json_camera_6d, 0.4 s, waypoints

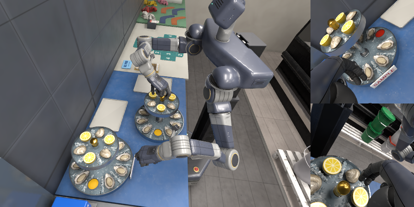R 24 -49 914, -6 68 73, 93 30 -20, 58, tips 15 10 124, 24 84 126, 6 84 126, -10 40 66, -21 39 60. L -31 256 752, -6 68 73, 97 22 -12, 43, tips 15 -18 124, 24 -76 125, 6 -76 126, -10 -40 66, -21 -39 59. Base. Camera 910, 6 -68 -73
{"right": {"position": [0.024, -0.049, 0.914], "rotation": [0.359, -0.668, 0.652, 0.931, 0.302, -0.204], "gripper": 0.058, "thumb": [0.015, 0.010, 0.124], "index": [0.024, 0.084, 0.126], "middle": [0.006, 0.084, 0.126], "ring": [-0.010, 0.040, 0.066], "little": [-0.021, 0.039, 0.060]}, "left": {"position": [-0.031, 0.256, 0.752], "rotation": [0.242, -0.697, 0.675, 0.968, 0.219, -0.121], "gripper": 0.043, "thumb": [0.015, -0.018, 0.124], "index": [0.024, -0.076, 0.125], "middle": [0.006, -0.076, 0.126], "ring": [-0.010, -0.040, 0.066], "little": [-0.021, -0.039, 0.059]}, "base": [0.000, 0.000, 0.000]}

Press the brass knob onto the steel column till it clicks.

{"right": {"position": [0.036, -0.014, 0.893], "rotation": [0.156, -0.716, 0.681, 0.985, 0.159, -0.058], "gripper": 0.058, "thumb": [0.015, 0.010, 0.125], "index": [0.024, 0.084, 0.126], "middle": [0.006, 0.084, 0.126], "ring": [-0.010, 0.040, 0.066], "little": [-0.021, 0.039, 0.060]}, "left": {"position": [-0.031, 0.255, 0.751], "rotation": [0.243, -0.697, 0.675, 0.968, 0.220, -0.121], "gripper": 0.043, "thumb": [0.015, -0.019, 0.124], "index": [0.023, -0.076, 0.125], "middle": [0.006, -0.076, 0.126], "ring": [-0.010, -0.040, 0.066], "little": [-0.021, -0.039, 0.059]}, "base": [0.000, 0.000, 0.000]}
